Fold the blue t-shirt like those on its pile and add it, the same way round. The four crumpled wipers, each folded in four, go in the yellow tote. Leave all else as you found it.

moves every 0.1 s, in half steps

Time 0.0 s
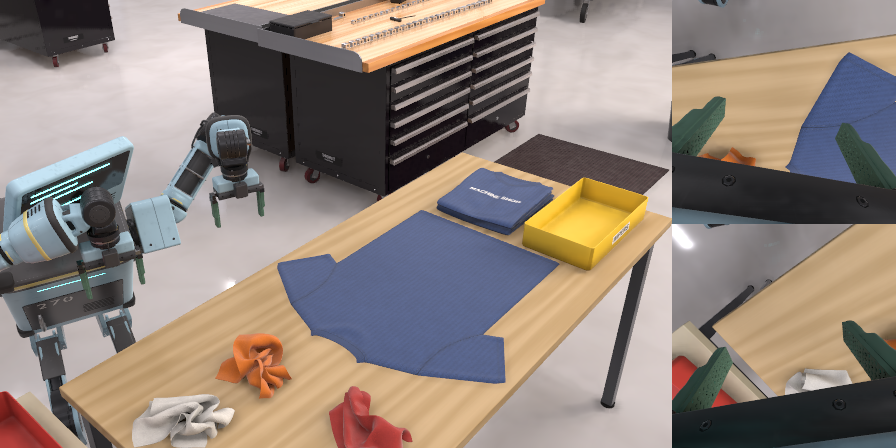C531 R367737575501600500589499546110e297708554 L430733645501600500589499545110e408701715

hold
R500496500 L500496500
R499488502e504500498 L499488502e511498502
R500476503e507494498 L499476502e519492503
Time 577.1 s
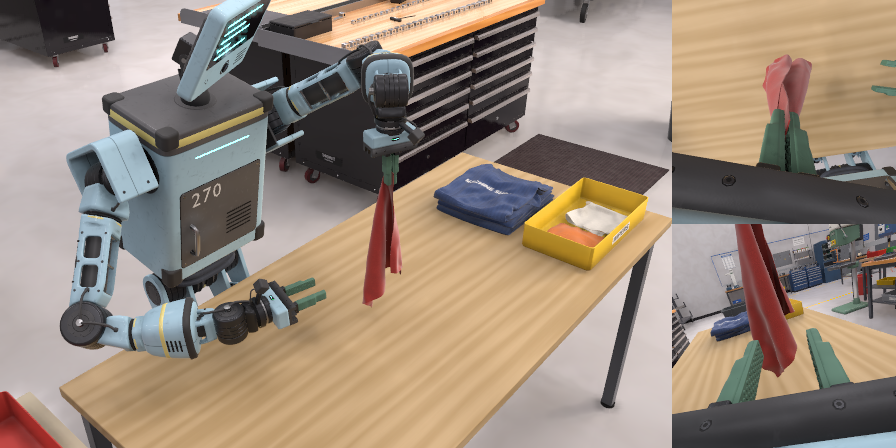C531 R485735570588493548548500412044e360739544 L526684601500600500408500460002e517639676

L500500500500502500500
hold
hold
hold
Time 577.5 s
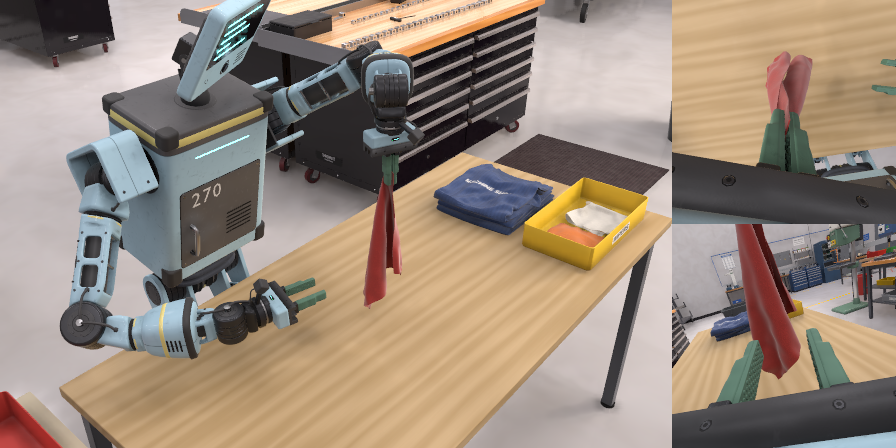C531 R485735570588493548548500412044e360739544 L526684601500600500408500461002e517640676

hold
hold
hold
hold
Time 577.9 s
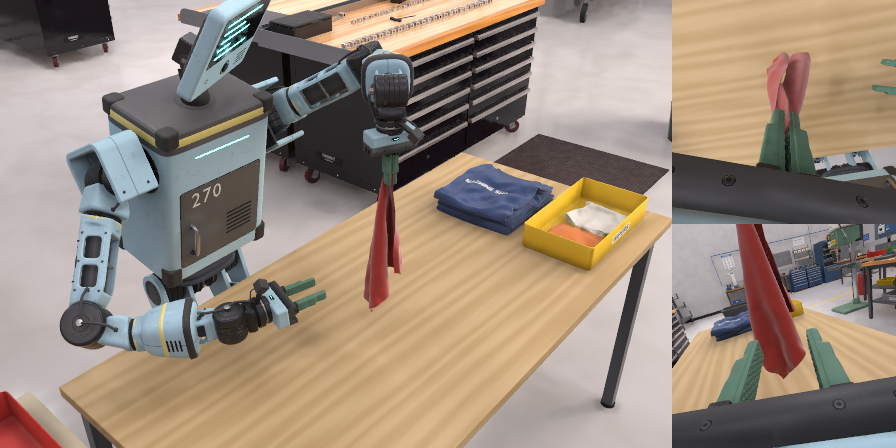C531 R485735570588493548548500412044e360739544 L526684601500600500408500461002e517640676

hold
hold
hold
hold
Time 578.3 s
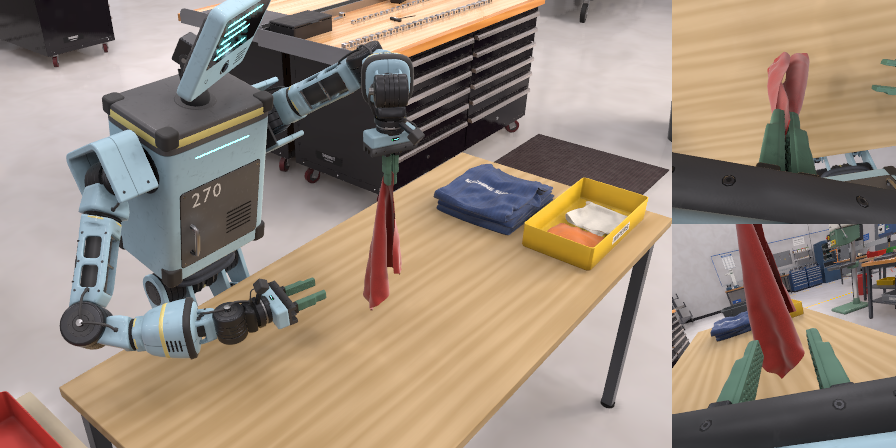C531 R485735570588493548548500412044e360739544 L526684601500600500408500461002e517640676

hold
hold
hold
hold
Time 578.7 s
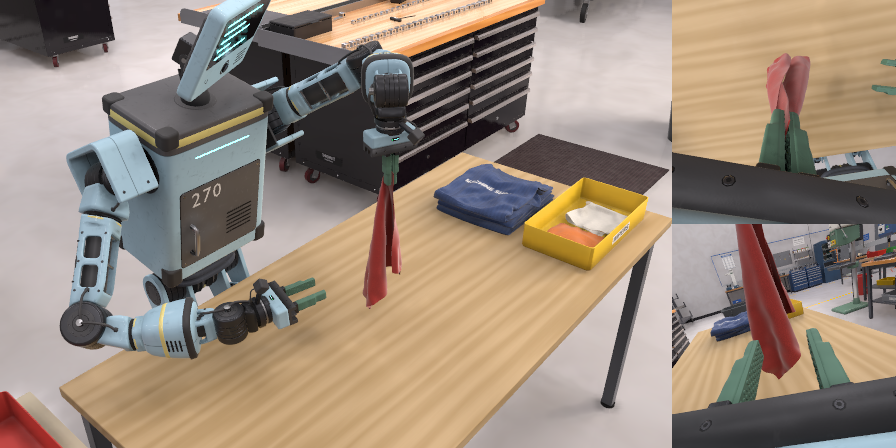C531 R485735570588493548548500412044e360739544 L526684601500600500408500461002e517640676

hold
hold
hold
hold
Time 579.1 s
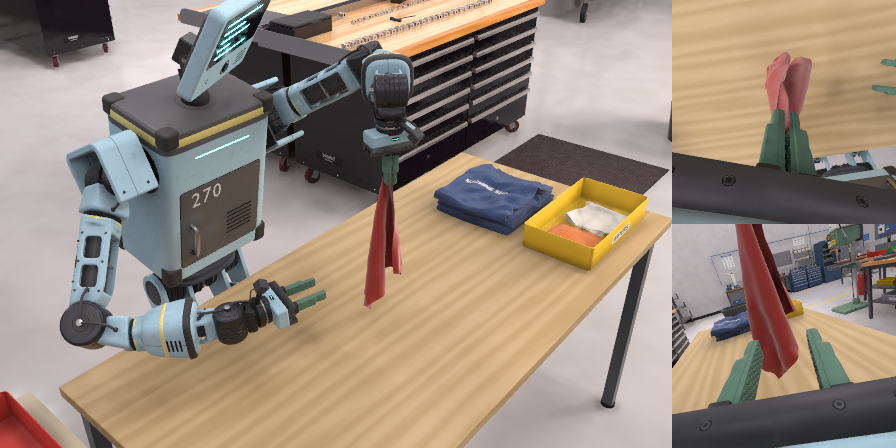C531 R485735570588493548548500412044e360739544 L526684601500600500408500461002e517640676

hold
hold
hold
hold
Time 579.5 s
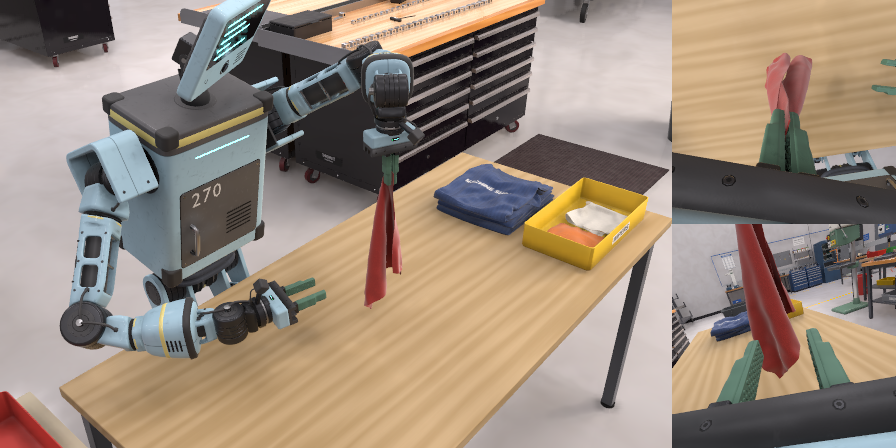C531 R485735570588493548548500412044e360739544 L526684601500600500408500461002e517640676

hold
hold
hold
hold
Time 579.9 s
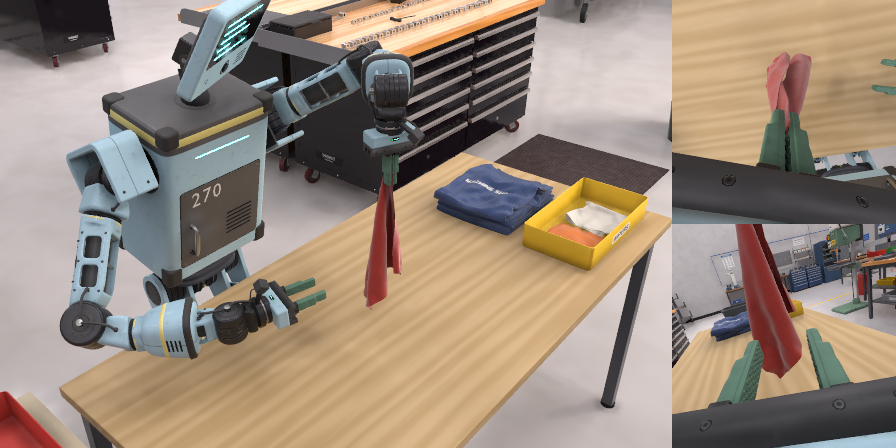C531 R485735570588493548548500412044e360739544 L526684601500600500408500461002e517640676

hold
hold
hold
hold
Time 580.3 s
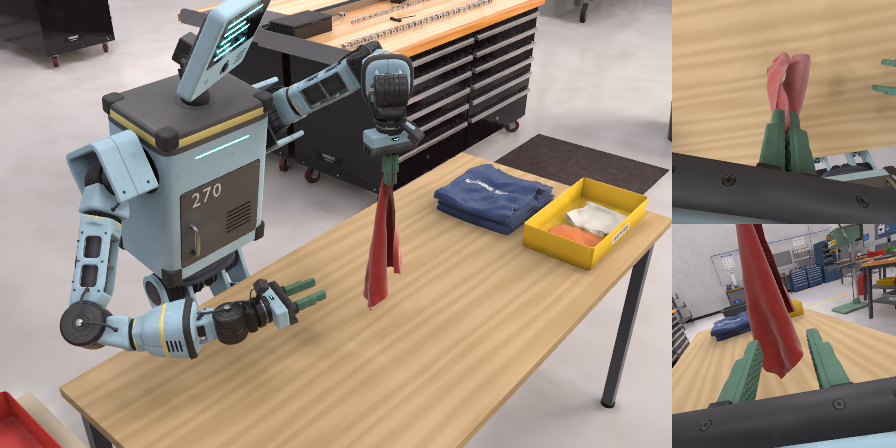C531 R485735570588493548548500412044e360739544 L526684601500600500408500461002e517640676

hold
hold
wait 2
R514500499500496500488
R530502500500492500500
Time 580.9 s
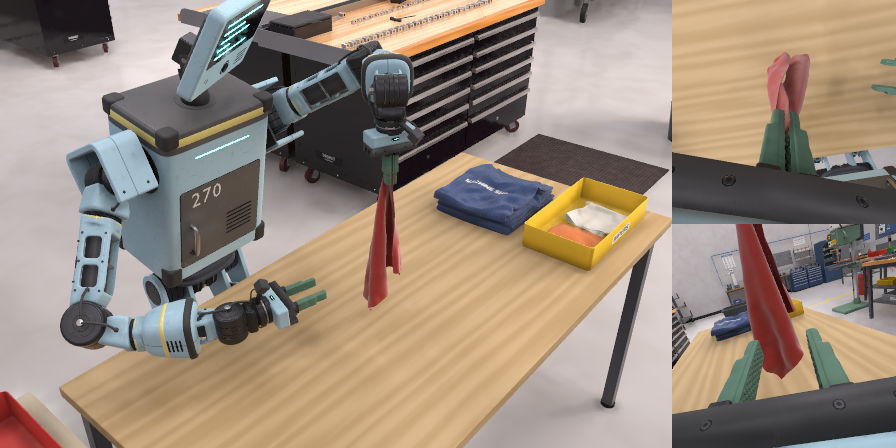C531 R486736570587493548549500413038e361739544 L526684601500600500408500461002e517640676

R548502500499488502500
R558502501497484503500
R564502503496480502500
R563504507497480500500
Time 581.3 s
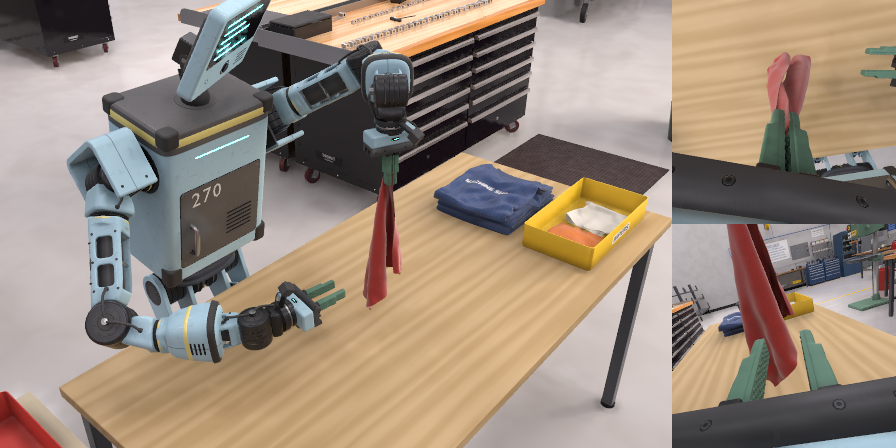C531 R498736570581495558558500419032e376738543 L526684601500600500408500461002e517639676

R557502511499482502500
R552502514497484503500
R546502514497486503500
R542502516497488503500
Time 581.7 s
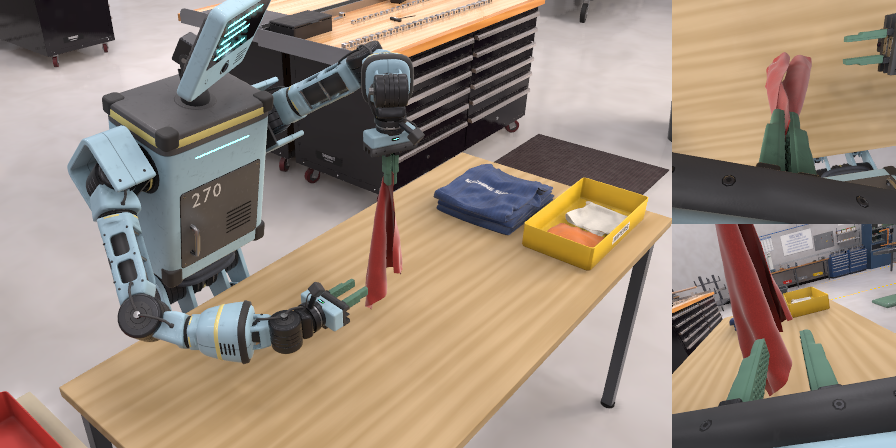C531 R510736573573497568568500427032e393735545 L526684601500600500408500461002e517639676

R539502519497490503500
R539502519497490503500
R532502518499492502500
R522500514499494502500
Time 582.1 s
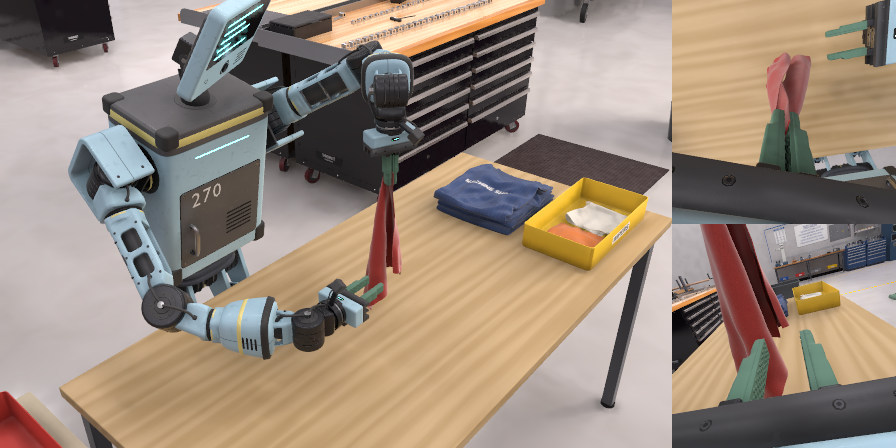C531 R518737576568499574574500432032e404732549 L526684601500600500408500461002e517639676

R509502508
hold
R500500500
hold
